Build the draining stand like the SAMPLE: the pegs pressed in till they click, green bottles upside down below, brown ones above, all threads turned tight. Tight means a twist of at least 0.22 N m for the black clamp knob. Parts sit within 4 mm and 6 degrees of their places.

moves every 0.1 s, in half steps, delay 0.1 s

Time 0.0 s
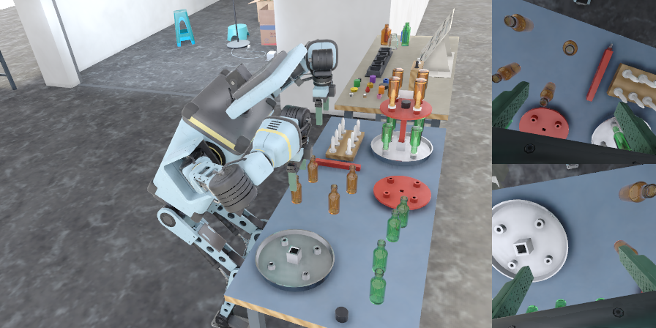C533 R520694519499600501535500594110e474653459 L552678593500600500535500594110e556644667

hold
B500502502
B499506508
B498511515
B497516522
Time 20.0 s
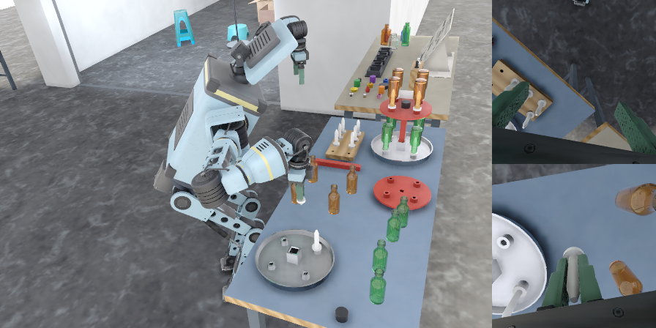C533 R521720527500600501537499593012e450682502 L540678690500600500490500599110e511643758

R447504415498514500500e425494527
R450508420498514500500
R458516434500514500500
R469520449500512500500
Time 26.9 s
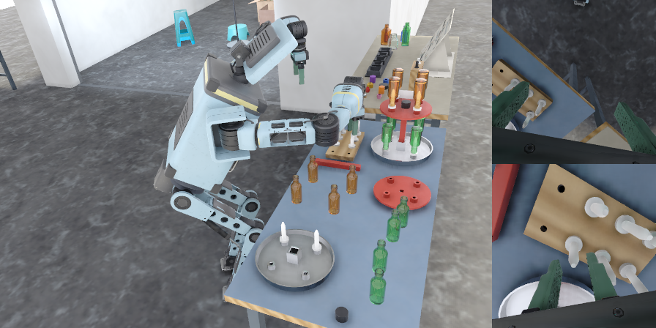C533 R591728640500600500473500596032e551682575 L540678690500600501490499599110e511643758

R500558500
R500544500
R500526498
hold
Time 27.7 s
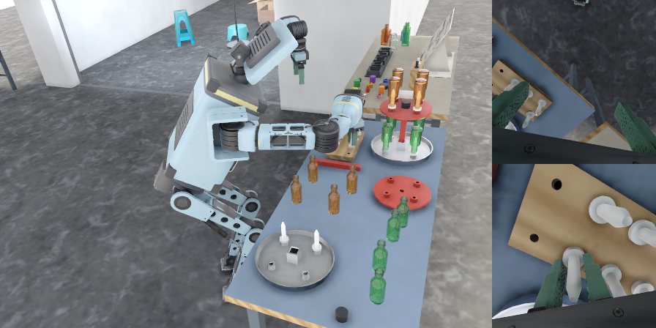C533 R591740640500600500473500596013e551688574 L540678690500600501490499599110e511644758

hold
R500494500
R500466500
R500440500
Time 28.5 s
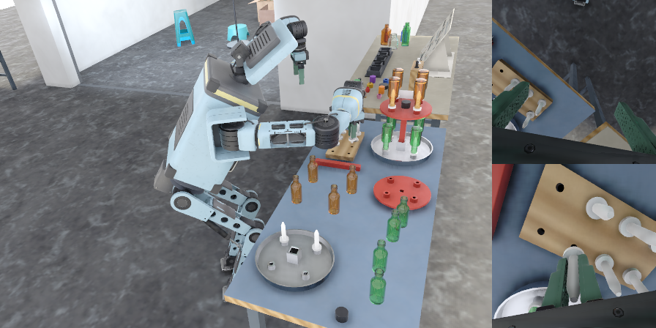C533 R591731640500600500473500596013e551684575 L540678690500600501490499599110e511644758

R499496498
R491474485
R483452469e494472464
R467452442500506502500
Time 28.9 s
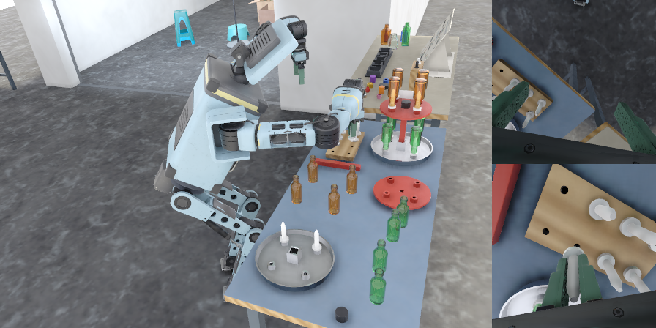C533 R589727638501600500473500596013e551683573 L540678690500600500490500599110e511644758

R454464419500514502500
R449480407502518500500
R446490402500520502500
R444496400500520502500e456500403
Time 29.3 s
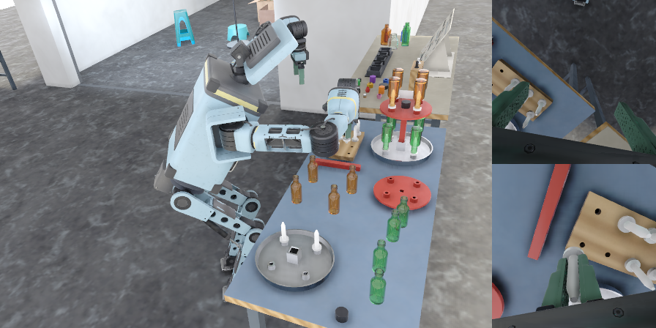C533 R579720620501600500484500599013e547680555 L540678690500600500490500599110e511644758

R446498402500520502500e446500400
R444500400500522502500e439500405
R446500402500520502500
R446498402500520500500
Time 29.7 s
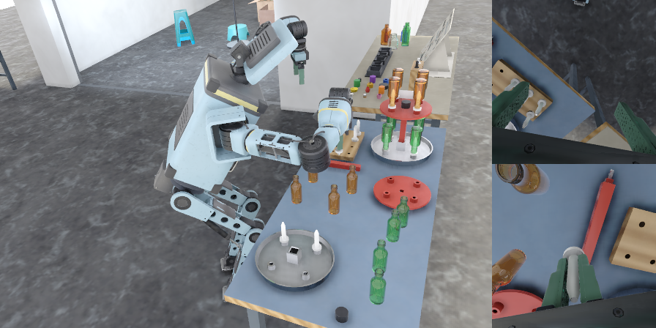C533 R567720599500600500499500600013e536680534 L540678690500600500490500599110e511644758

R444500400500520500500
R446498402500520502500
R446498402500522502500
R446498402500522502500
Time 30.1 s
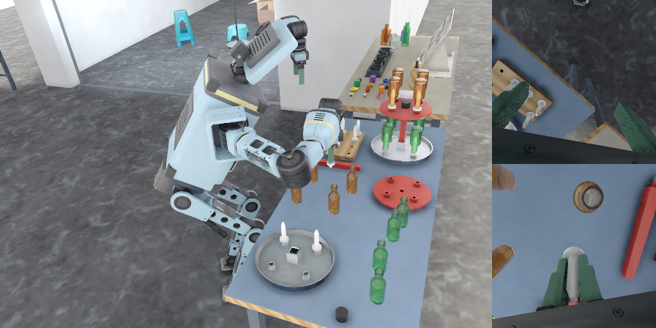C533 R555719577500600500515500599013e517681516 L540678690500600500490500599110e511643758

R446498402500520500500
R446498400500520500500
R448500403500520502500
R450500401500520502500
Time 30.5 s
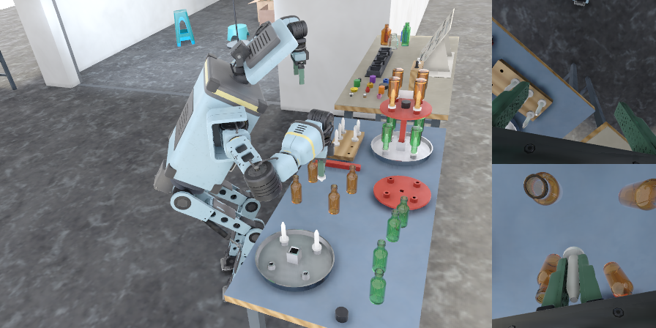C533 R543719555500600501530499595013e493681504 L540678690500600500490500599110e511643758

R450498399498520500500e388498485
R452498400498520500500e395506493
R455500398500520500500e405506501
R457500397500520502500e412502505
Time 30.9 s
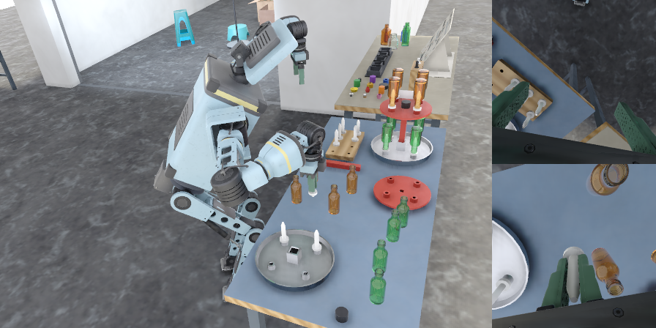C533 R532718533500600500545500589013e468681500 L540678690500600500490500599110e511644758

R457502399500520502500
R457502397500520500500
R460500395500520500500e437482515
R462500396498520500500
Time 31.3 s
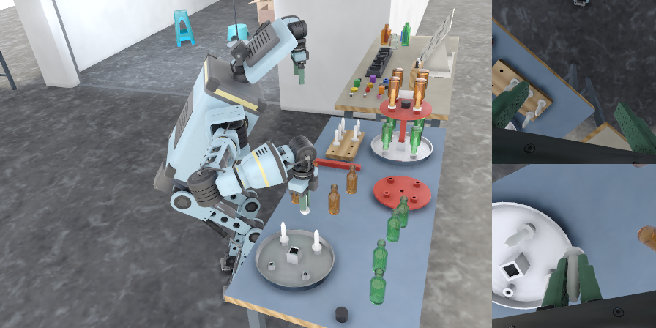C533 R523719510500600501558499581013e450681502 L540678690500600500490500599110e511643758

R466500397498520500500
R475502393498522500500
R485508393500522502500e507500498
R497514396500520502500e525504492
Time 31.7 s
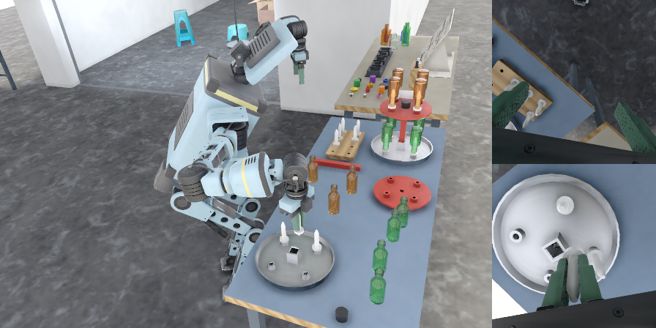C533 R515719484500600501572500569013e443678504 L540678690500600500490500599110e511643758

R506518407498518500500e533502490
R512522418498516500500e533502492
R514522435498512500500e537502491
R510516466498506500500e524502494
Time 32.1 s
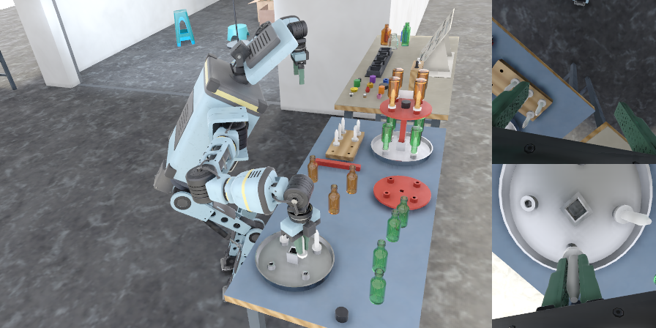C533 R516723467500600501579500561013e448678503 L540678690500600500490500599110e511644758

R504506491
R502500500500500500500
hold
hold
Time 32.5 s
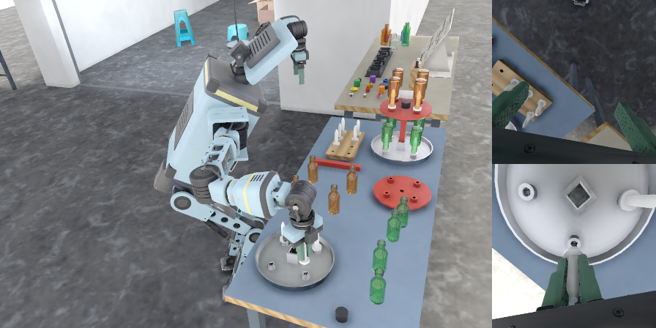C533 R517724464500600500580500560013e451678502 L540678690500600500490500599110e511644758

hold
hold
R502522500
R502544499
R501544496
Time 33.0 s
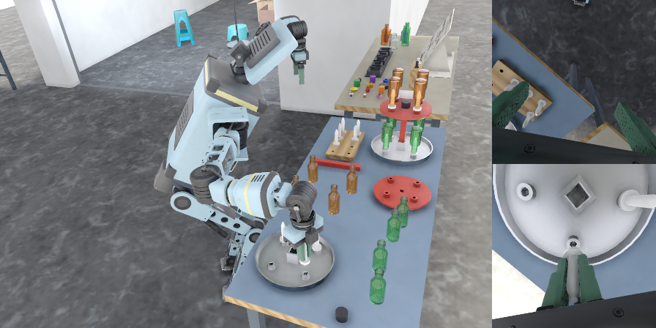C533 R517726464500600500580500560013e451678502 L540678690500600501490500599110e511644758

R500534498
R500530500
R500530500
R502536500
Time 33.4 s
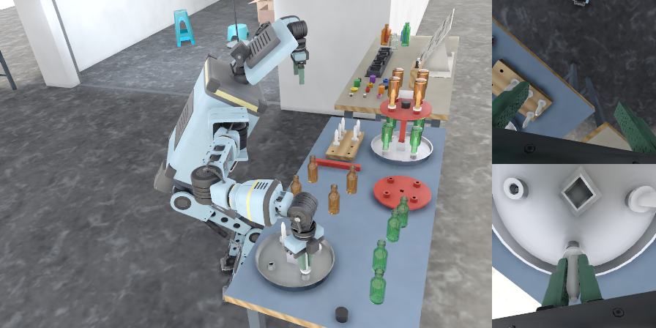C533 R517735464499600500580500559013e451679502 L540678690500600501490500599110e511644758

R502542500
R502538500
R502534500502500500500
hold
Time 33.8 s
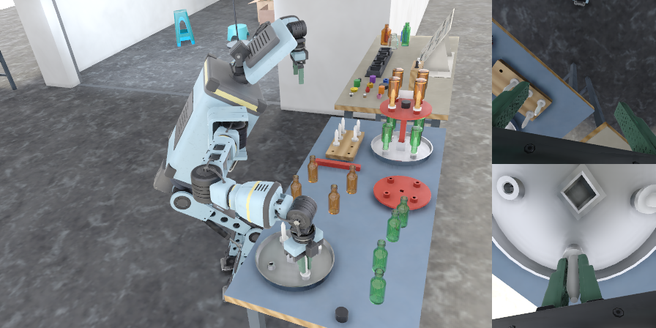C533 R517737464500600499580500559013e451679502 L540678691500600500490500599110e511644758

hold
R502518500e502508499
R502504500502500500519e496508501
R502500500
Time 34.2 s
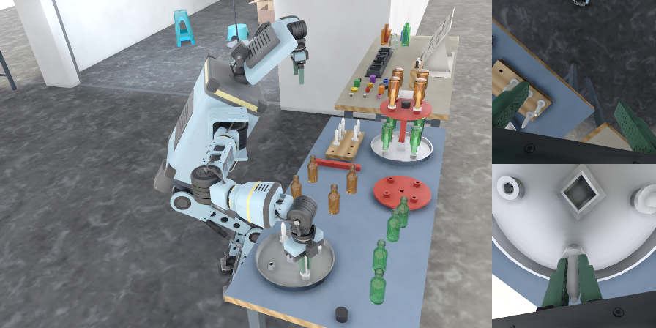C533 R517737464500600499581500559013e450680502 L540678690500600500490500599110e511644758

hold
hold
R500492500
R500468500
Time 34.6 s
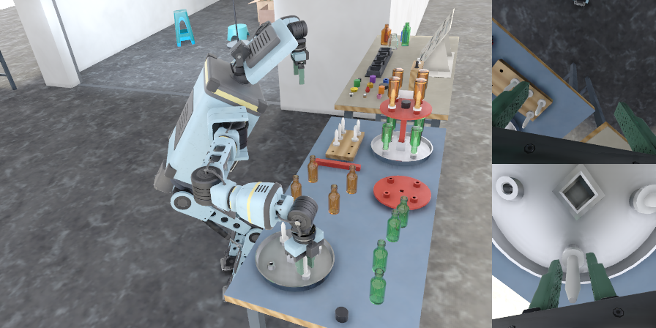C533 R518737464500600500581500559032e451680502 L540678690500600501490499599110e511643758

R500440500
R501416506500498500500
R504406515500494500500
R514422545500486500500
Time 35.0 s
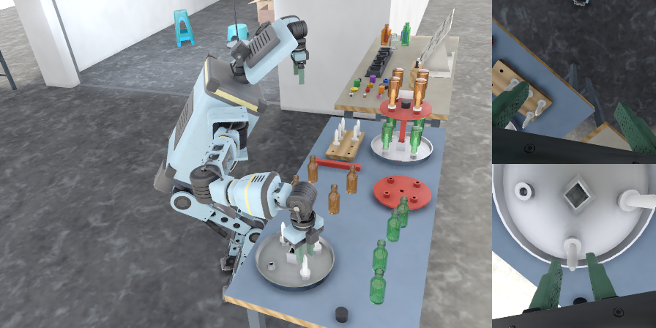C533 R518723465500600500580500560032e451678502 L540678690500600501490499599110e511643758

R523446576500480500500
R527472591500478500500e498488501
R529488600500478500500e497474503
R531498602502480500500
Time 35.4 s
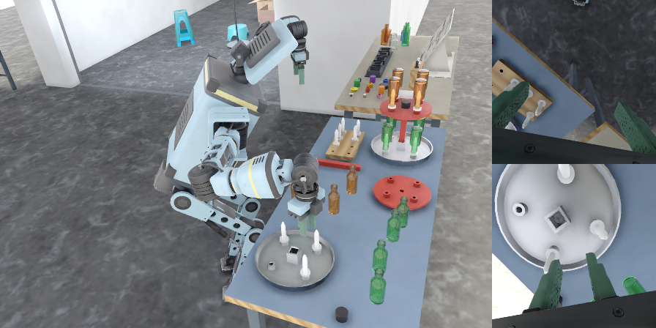C533 R524712484500600499569500573032e450674502 L540678690500600501490499599110e511644758

R532502605502480500500
R534504603500482500500
R533504601500482500500
R533502603502480500500
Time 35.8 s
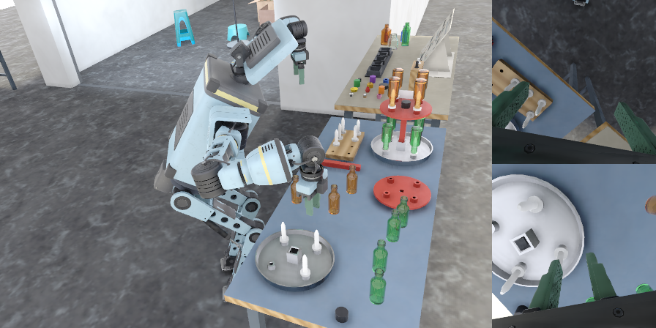C533 R530713504500600499559501581032e454673502 L540678690500600501490499599110e511644758

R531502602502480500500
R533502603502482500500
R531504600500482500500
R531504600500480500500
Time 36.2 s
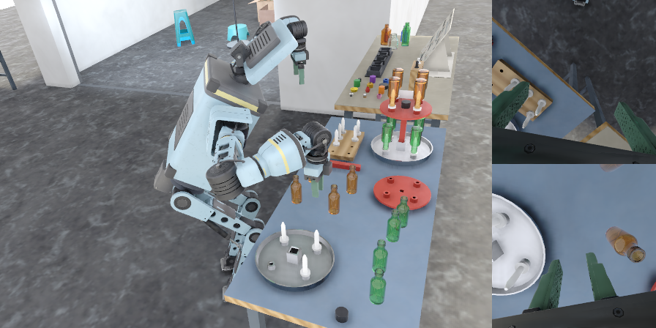C533 R537713527500600500547500588032e465675500 L540678690500600501490499599110e511644758

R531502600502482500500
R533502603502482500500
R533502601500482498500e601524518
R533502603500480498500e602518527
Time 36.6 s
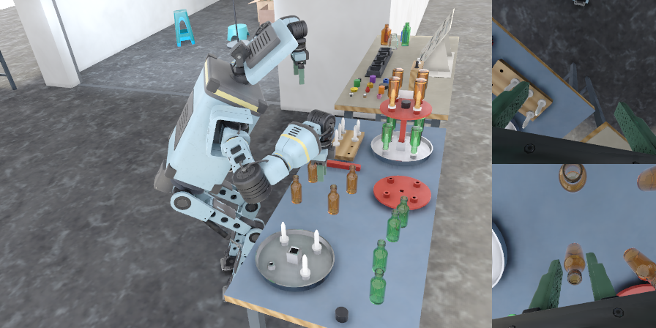C533 R544714549500600500533500594032e484681501 L540678690500600501490499599110e511644758

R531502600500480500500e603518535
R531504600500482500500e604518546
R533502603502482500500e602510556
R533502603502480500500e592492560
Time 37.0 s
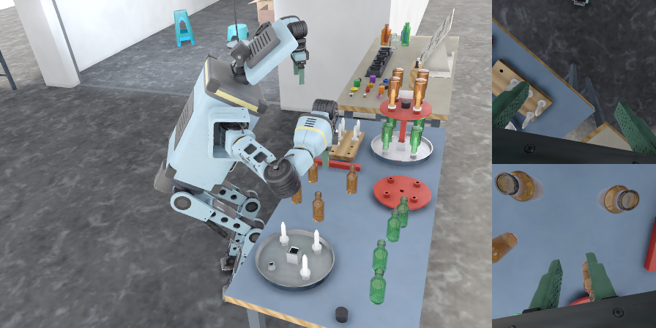C533 R551715571500600500519500598032e507685510 L540678690500600501490499599110e511644758

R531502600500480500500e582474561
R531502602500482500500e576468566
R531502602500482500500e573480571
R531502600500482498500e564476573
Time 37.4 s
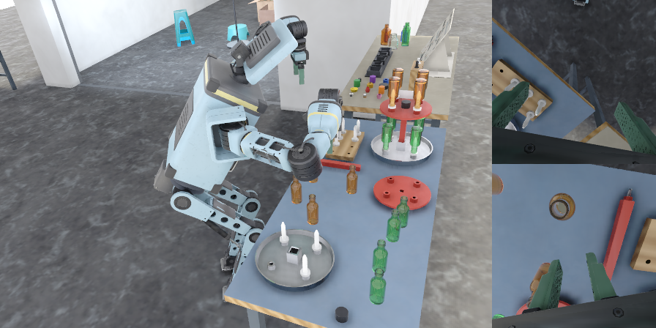C533 R558715594499600500505500600032e527681524 L540678690500600501490499599110e511643758

R531502602500480498500e561480581
R531502602500480500500e557486588
R531504600502482500500
R531504600502482499500
